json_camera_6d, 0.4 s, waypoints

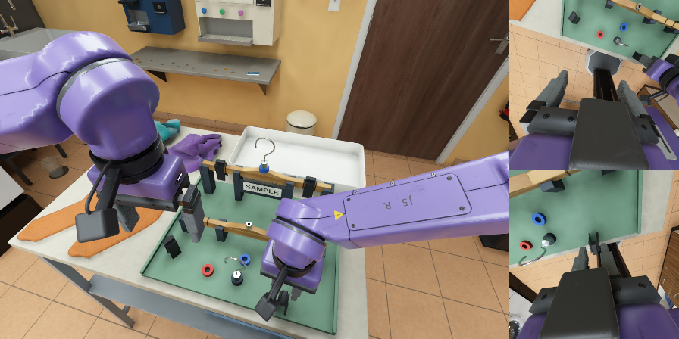R 62 232 480, 0 72 69, 93 25 -26, 26. L -134 82 361, 0 72 69, 99 11 -12, 94. Base. Camera 606, 0 -72 -69
{"right": {"position": [0.062, 0.232, 0.480], "rotation": [0.357, -0.646, 0.675, 0.934, 0.246, -0.259], "gripper": 0.026}, "left": {"position": [-0.134, 0.082, 0.361], "rotation": [0.165, -0.682, 0.712, 0.986, 0.114, -0.119], "gripper": 0.094}, "base": [0.000, 0.000, 0.000]}

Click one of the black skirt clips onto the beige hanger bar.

{"right": {"position": [0.063, 0.249, 0.502], "rotation": [0.344, -0.653, 0.674, 0.939, 0.240, -0.247], "gripper": 0.026}, "left": {"position": [-0.134, 0.082, 0.361], "rotation": [0.165, -0.682, 0.712, 0.986, 0.114, -0.119], "gripper": 0.094}, "base": [0.000, 0.000, 0.000]}
